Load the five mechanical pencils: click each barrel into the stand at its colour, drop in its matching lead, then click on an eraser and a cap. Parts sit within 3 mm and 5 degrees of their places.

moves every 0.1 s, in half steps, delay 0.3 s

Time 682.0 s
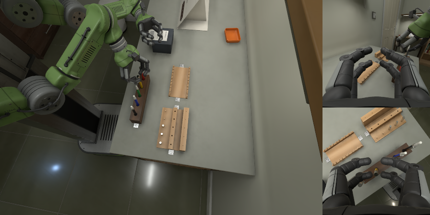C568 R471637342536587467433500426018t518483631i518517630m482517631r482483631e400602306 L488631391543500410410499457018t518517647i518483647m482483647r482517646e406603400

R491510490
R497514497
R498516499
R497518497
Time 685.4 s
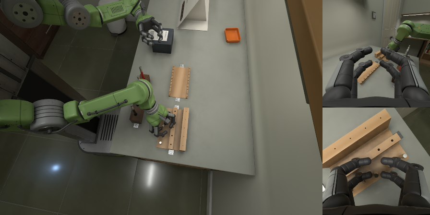C568 R498671294536587467433500426018t518483631i518517630m482517631r482483631e402613292 L488630391543500410410500457018t518517647i518483647m482483647r482517646e406603400

Rt500504500i500495500m500495500r500505500
hold
Rt500504500i500495500m500495500r500505500
Rt500504500i500495500m500495500r500505500
Ri500495500m500495500r500505500
Rt500503500i500495500m500500499r500500499
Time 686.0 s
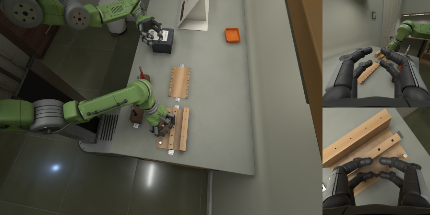C568 R498671295536587467433500426010t518487631i518513630m482513631r482487631e402613292 L488631391543500410410500457018t518517647i518483647m482483647r482517646e406603400

Rt500504500i500495500r500500499
Rt500504500i500495500m500500499
R498500499t500504500i500497500
Rt500500499i500499499r500501499
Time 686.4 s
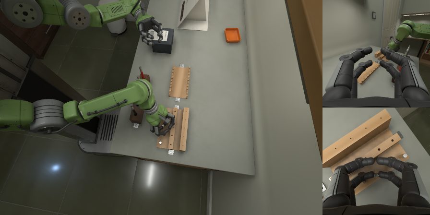C568 R498671295536587467433500426000t518491631i518507631m482512631r482487631e402613292 L488631391543500410410500457018t518517647i518483647m482483647r482517646e406603400

Rt500501498i500497497m500496498r500504498
hold
R498492499t500502499
R498478499i500497499
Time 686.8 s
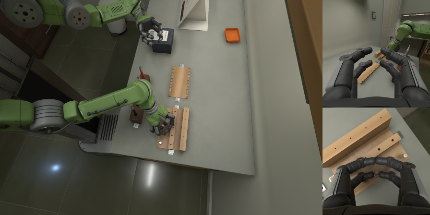C568 R498671295536587467433500426000t518492630i518506630m482512631r482488630e402613292 L488631391543500410410500457018t518517647i518483647m482483647r482517646e406603400

R500456500
R502430501
R500410511
R494400524
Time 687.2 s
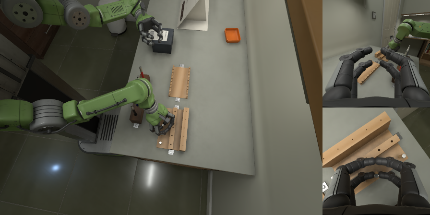C568 R498667295536587468433500426000t518492630i518505630m482512630r482488630e402612292 L488631391543500410410500457018t518517647i518483647m482483647r482517646e406603400

R484400539
R474406552
R462420565
R452432573
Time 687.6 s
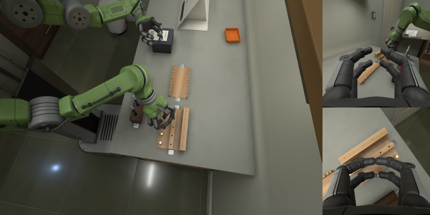C568 R497648299537587468433501426000t518492630i518505630m482512630r482488630e403608294 L488631391543500410410500457018t518517647i518483647m482483647r482517646e406603400

R444446578
R438460581
R435474577
R435490568
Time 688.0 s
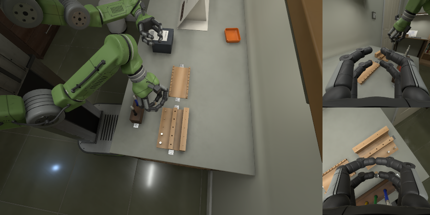C568 R488634314537587468433501426000t518492630i518505630m482512630r482488630e402604298 L488631391543500410410500457018t518517647i518483647m482483647r482517646e406603400

R438502556
R444512542
R454516528
R464516513
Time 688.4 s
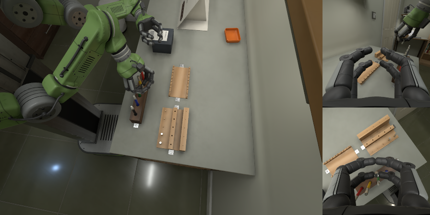C568 R476631328537587467433500426000t518492630i518505630m482512630r482488630e398602301 L488631391543500410410500457018t518517647i518483647m482483647r482517646e406603400

R476514505
Rt500501499
R496502500
hold
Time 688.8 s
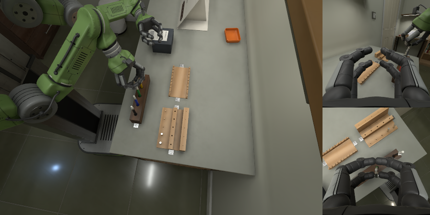C568 R468634332536587467433500426000t518492630i518505630m482512630r482488630e395603300 L488631391543500410410500457018t518517647i518483647m482483647r482517646e406603400

Ri500498499
hold
hold
R505500493
R510502491
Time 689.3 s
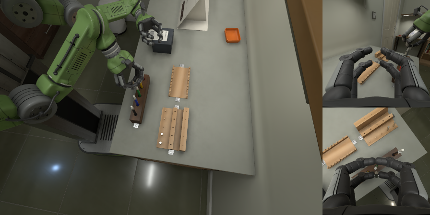C568 R468634333536587467433500426000t518492630i518505630m482512630r482488630e395603300 L488631391543500410410499457018t518517647i518483647m482483647r482517646e406603400

R510504491
R509504493
R504506495
R499510497
R496514498
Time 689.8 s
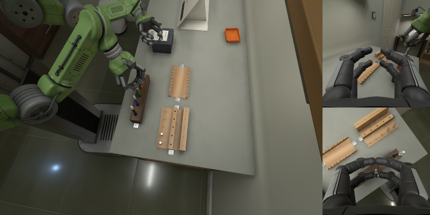C568 R470635332536587467433500426000t518492630i518505630m482512630r482488630e396603300 L488631391543500410410500457018t518517647i518483647m482483647r482517646e406603400

R498516499
R497514497
R495514496
R496510494
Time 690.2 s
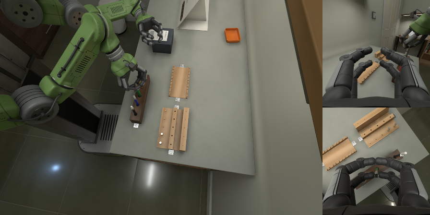C568 R470637331536587467433500426000t518492630i518505630m482512630r482488630e395605300 L488631391543500410410500457018t518517647i518483647m482483647r482517646e406603400

R496508494
hold
hold
hold
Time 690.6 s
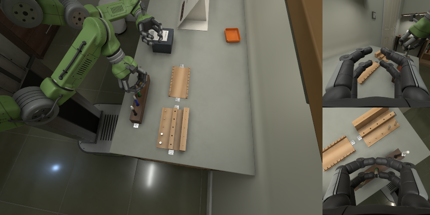C568 R470640331536587467433500426000t518492630i518505630m482512630r482488630e395606299 L488631391543500410410499457018t518517647i518483647m482483647r482517646e406603400

Rt500500499i500499499
Rt500496500i500505500m500501500r500499500
Rt500492501i500511500m500504500r500496500
Rt500492500i500512500m500505500r500495500
Rt500495500i500508500
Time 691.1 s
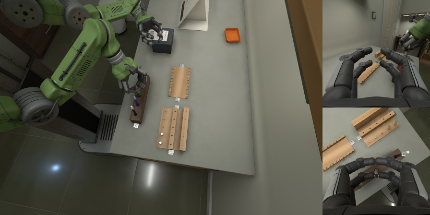C568 R470640331536587467433500426000t518491630i518506630m482512630r482488630e395606299 L488631391543500410410500457018t518517647i518483647m482483647r482517646e406603400

hold
hold
hold
R498492499
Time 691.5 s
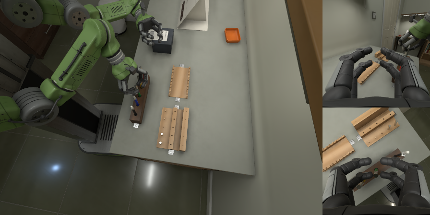C568 R470640331536587467433500426018t518483630i518517630m482517630r482483630e395606299 L488631391543500410410500457018t518517647i518483647m482483647r482517646e406603400

R498482499
R495478496
R491480490
R486488486
R484494482
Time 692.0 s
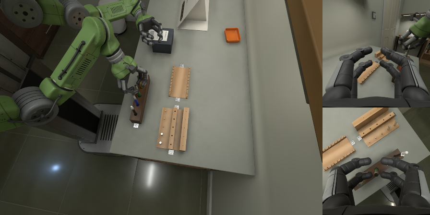C568 R470638331536587467433500426018t518483630i518517630m482517630r482483630e395605299 L488631391543500410410500457018t518517647i518483647m482483647r482517646e406603400

R485502485
R492510492
R497514497
R498516499i500500501
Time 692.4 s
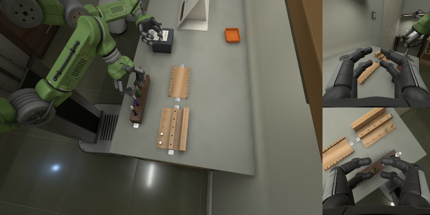C568 R467637328536587468433500426018t518483630i518517630m482517630r482483630e392605296 L488630391543500410410500457018t518517647i518483647m482483647r482517646e406603400

R497516497r500498502
R497514497r500497504
Rr500496505
Rr500495506
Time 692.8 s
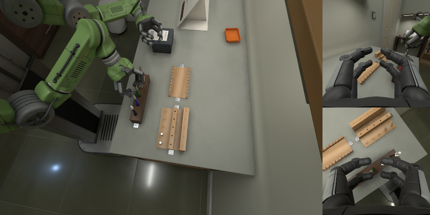C568 R467638328536587468433501426018t518483630i518517631m482517630r482486627e392606296 L488630391543500410410500457018t518517647i518483647m482483647r482517646e406603400

Rr500494507
hold
Rr500493507
R498502495r500492508
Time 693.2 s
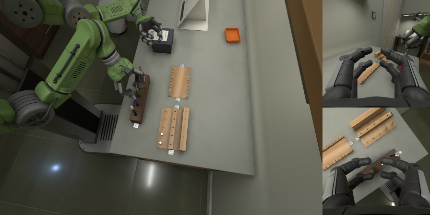C568 R467638328536588469433501426018t518483630i518517631m482517630r482486627e392606296 L488630391543500410410500457018t518517647i518483647m482483647r482517646e406603400

R498484495
R512474486r500492507
R538476466
R554488442r500502497
R558504422r500505495
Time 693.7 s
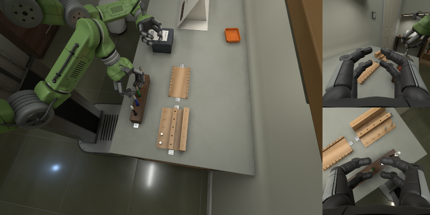C568 R467636328536588468433500426018t518483630i518517631m482517630r482480634e393605296 L488631391543500410410500457018t518517647i518483647m482483647r482517646e406603400

R555518410
R550530406
R545542408
R541552411
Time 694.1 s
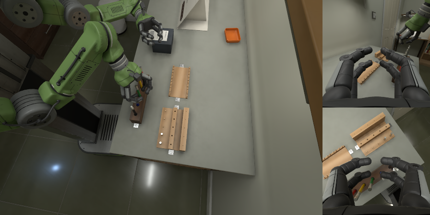C568 R478635315535588467433500426018t518483630i518517631m482517630r482481632e396606295 L488631391543500410410499457018t518517647i518483647m482483647r482517646e406603400

R538562418
R536572428
R531578441
R525580456
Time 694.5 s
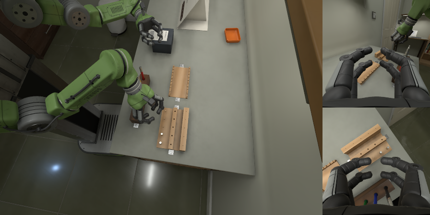C568 R488644297535588467433500426018t518483630i518517631m482517630r482483631e396609291 L488630391543500410410500457018t518517647i518483647m482483647r482517646e406603400

R519574471
R511566483
R506554492
R501540498
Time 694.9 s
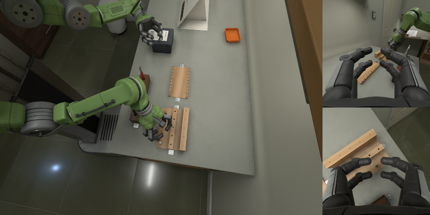C568 R495660286535588467433499426018t518483630i518517631m482517630r482483631e398612289 L488631391543500410410500457018t518517647i518483647m482483647r482517646e406603400

R498524499
R497510501
hold
hold
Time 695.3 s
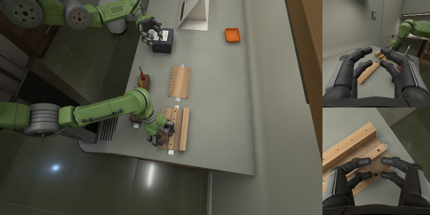C568 R496670285536588467433500426018t518483630i518517631m482517630r482483631e398614289 L488631391543500410410500457018t518517647i518483647m482483647r482517646e406603400

R498500499
hold
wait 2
Rt500504500i500495500m500495500r500505500
hold
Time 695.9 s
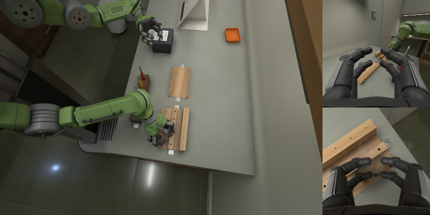C568 R496671285536587467433500426018t518483630i518517631m482517630r482483631e398614289 L488631391543500410410500457018t518517647i518483647m482483647r482517646e406603400

Rt500504500i500494499m500495500r500505499
Rt500503500i500494499m500495500r500505499
Rt500503500i500495500m500495500r500505500
Rt500503500i500495500m500501500r500499500
Rt500504500i500495500m500501499r500500499
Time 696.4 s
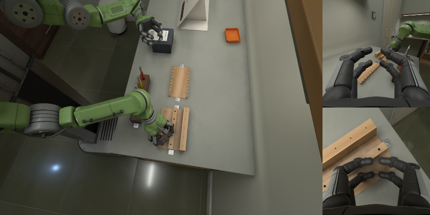C568 R496671285536587467433500426007t518488630i518511630m482512631r482487631e398614289 L488631391543500410410500457018t518517647i518483647m482483647r482517646e406603400

Rt500504500r500500499
Rt500504500
Rt500502500i500499500
Rt500501498i500496497m500496498r500504498
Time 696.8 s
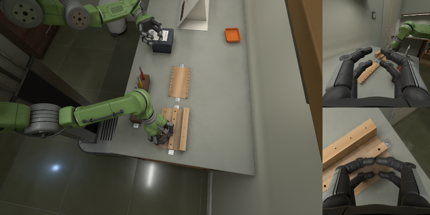C568 R496671285536587467433500426000t518492631i518506631m482513631r482487631e398614289 L488631391543500410410500457018t518517647i518483647m482483647r482517646e406603400

Ri500496497
R498492499i500495498
R498478499t500502499
R500456500
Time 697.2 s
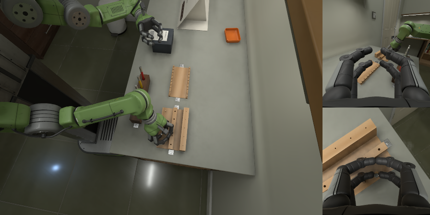C568 R496671285536587467433500426000t518492630i518505630m482512630r482488630e398614289 L488631391543500410410500457018t518517647i518483647m482483647r482517646e406603400

R503432503i500497498
R502410512
R493402521
R484400534
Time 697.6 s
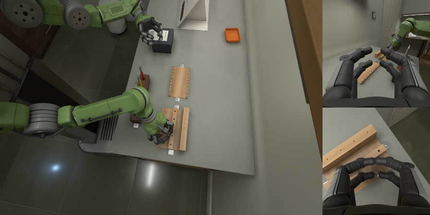C568 R497663285536587468433500426000t518492630i518504631m482512630r482488630e398613289 L488631391543500410410500457018t518517647i518483647m482483647r482517646e406603400

R474406548
R462418560t500501499
R451432571
R443446576i500498498
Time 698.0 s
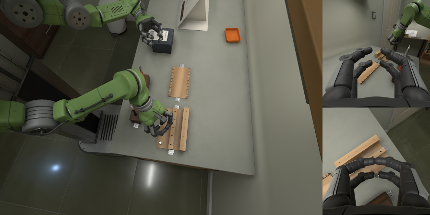C568 R494643292537587468433501426000t518492630i518505630m482512630r482488630e399609291 L488631391543500410410500457018t518517647i518483647m482483647r482517646e406603400

R437460578
R434476575
R434490566
R437502552
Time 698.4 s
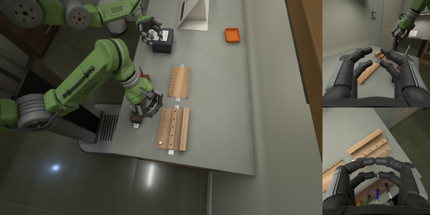C568 R483632307537587468433501426000t518492630i518505630m482512630r482488630e397605294 L488631391543500410410500457018t518517647i518483647m482483647r482517646e406603400

R445512538
R454516527
R464518513
R476514505
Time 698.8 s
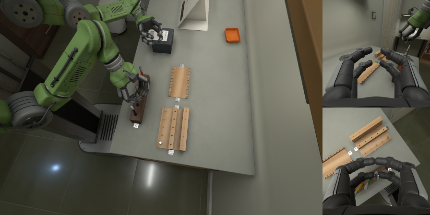C568 R471631319537587467433500426000t518492630i518505630m482512630r482488630e392604294 L488631391543500410410500457018t518517647i518483647m482483647r482517646e406603400

hold
hold
hold
hold
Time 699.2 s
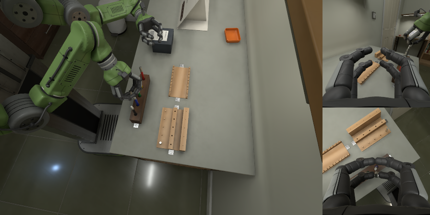C568 R466634321536587467433500426000t518492630i518505630m482512630r482488630e389605293 L488631391543500410410500457018t518517647i518483647m482483647r482517646e406603400

hold
R504500495
R509502493
R510504491
R508504492
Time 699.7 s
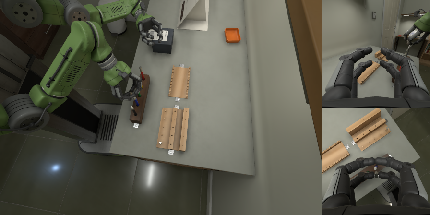C568 R466634321536587467433500426000t518492630i518505630m482512630r482488630e389605293 L488631391543500410410500457018t518517647i518483647m482483647r482517646e406603400

R504506495
R501510498
R499514497
R497516497
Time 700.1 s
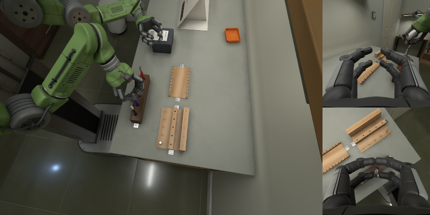C568 R468635319536587467433500426000t518492630i518505630m482512630r482488630e390606293 L488631391543500410410499457018t518517647i518483647m482483647r482517646e406603400

R497516497
R494514498
R495510496
R495506496
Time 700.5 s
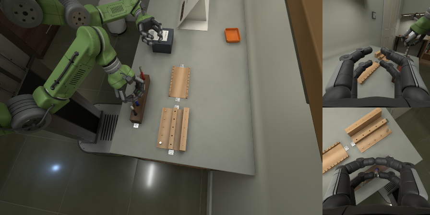C568 R469638319536587467433500426000t518492630i518505630m482512630r482488630e390607293 L488631391543500410410500457018t518517647i518483647m482483647r482517646e406603400

R497504497
hold
hold
hold
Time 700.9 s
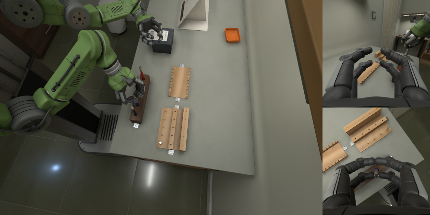C568 R468640319536587467433500426000t518492630i518505630m482512630r482488630e389608292 L488631391543500410410500457018t518517647i518483647m482483647r482517646e406603400

Rt500500499i500499499m500497499
Rt500496500i500505500m500501500r500499500
Rt500492501i500511501m500504501r500496501
Rt500492501i500512501m500505501r500495501
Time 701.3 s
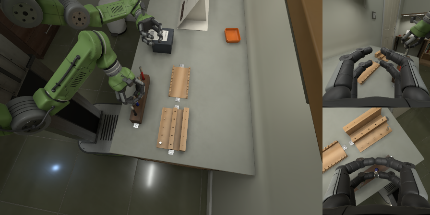C568 R468640319536587467433500426000t518492630i518505630m482512630r482488630e389608292 L488631391543500410410500457018t518517647i518483647m482483647r482517646e406603400

Rm500504500r500496500
hold
Ri500501500
hold
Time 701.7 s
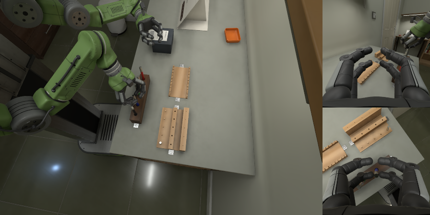C568 R468640319536587467433500426015t518484631i518515631m482515631r482484631e389608292 L488631391543500410410500457018t518517647i518483647m482483647r482517646e406603400

R499492497
R496482498
R495478496
R490482492
R486488486
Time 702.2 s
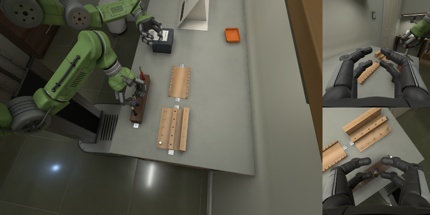C568 R468640319536587467433500426019t518482631i518517631m482517630r482483631e389607292 L488631391543500410410500457018t518517647i518483647m482483647r482517646e406603400

R484494482
R486502486
R490510492
R495514496
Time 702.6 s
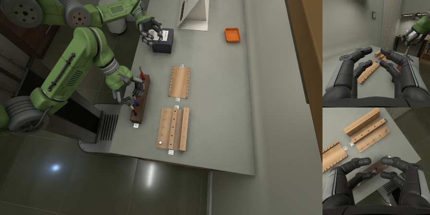C568 R466636317536587468433500426019t518482631i518517631m482517630r482483631e387606290 L488631391543500410410500457018t518517647i518483647m482483647r482517646e406603400

R498516499
R498516499r500499502
Rr500498503
Rr500496505
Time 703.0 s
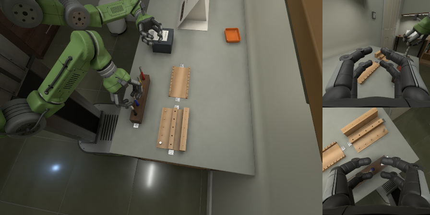C568 R465638316536587468433501426019t518482631i518517631m482517630r482484628e386607290 L488630391543500410410500457018t518517647i518483647m482483647r482517646e406603400

Rr500495506
hold
Rr500494507
hold
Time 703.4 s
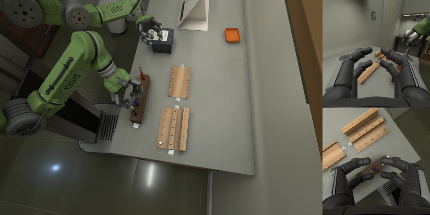C568 R465638316536588468433501426019t518482631i518517631m482517630r482486627e386607290 L488631391543500410410500457018t518517647i518483647m482483647r482517646e406603400

R498502495r500493507
R498484495r500492507
R512474486r500492507
R537476468r500496503
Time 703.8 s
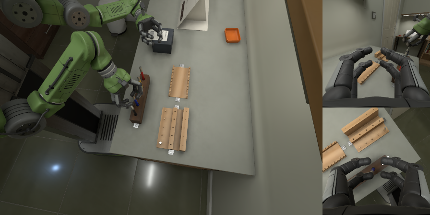C568 R465638316536588469433501426019t518482631i518517631m482517630r482486628e386607290 L488630391543500410410500457018t518517647i518483647m482483647r482517646e406603400

R555488445r500503497
R559506425r500505495
R555520415
R550532410
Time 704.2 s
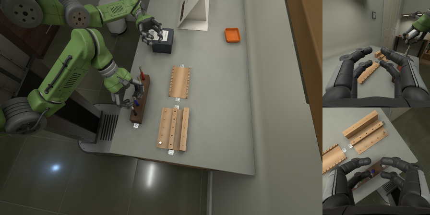C568 R470634312536588468433500426019t518482631i518517631m482517630r482478635e389606291 L488631391543500410410499457018t518517647i518483647m482483647r482517646e406603400

R546542411
R543552416
R539564423
R537572431
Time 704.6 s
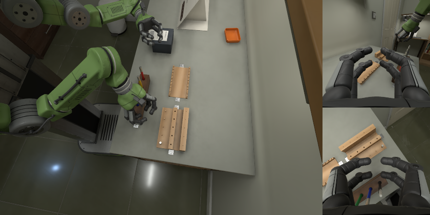C568 R482639295535588467433500426019t518482631i518517631m482517630r482483631e392609289 L488630391543500410410500457018t518517647i518483647m482483647r482517646e406603400

R530578443
R526578459
R517572475
R512564486
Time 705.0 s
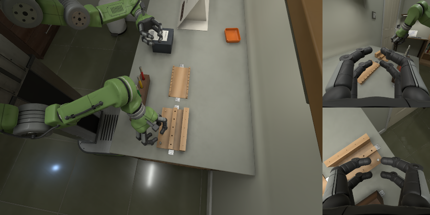C568 R490652280535588467433499426019t518483631i518517631m482517630r482483631e394612287 L488630391543500410410500457018t518517647i518483647m482483647r482517646e406603400

R507552494
R501540498
R498526499
R498512499
